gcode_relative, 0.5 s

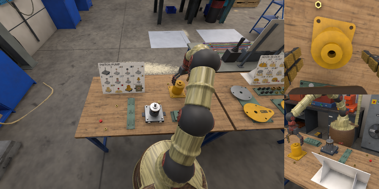R 563 -456 980, 0 1 -100, -14 -99 -1, 131. Base. Camera 48 155 1734, 56 -24 -79, -40 -92 0

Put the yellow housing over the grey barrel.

G91 G1 X0.2 Y0.0 Z-37.7 A-0.1 B-0.3 C0.0 S90.8
